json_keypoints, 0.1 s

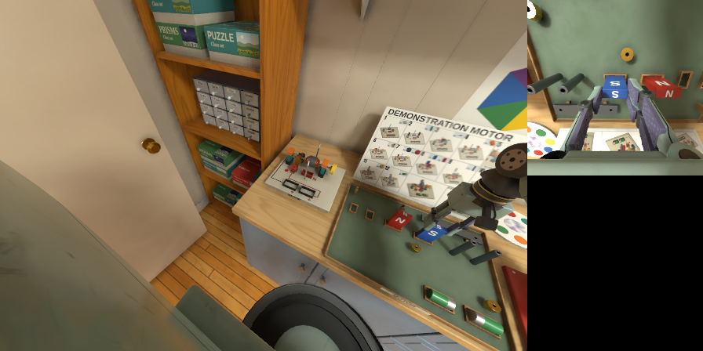R 703 -269 92, 0 0 -100, 0 100 0, 39. Base. Camera 225 42 561, 59 36 -72, 52 -85 0
{"arm": {"points": [703.6, -269.0, 211.8, 703.0, -298.3, 91.7, 703.1, -239.0, 91.9]}, "base": [0.0, 0.0, 0.000]}

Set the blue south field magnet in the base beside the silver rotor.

{"arm": {"points": [703.8, -267.6, 242.8, 703.3, -291.6, 122.8, 703.5, -242.9, 122.9]}, "base": [0.1, 0.0, 0.000]}
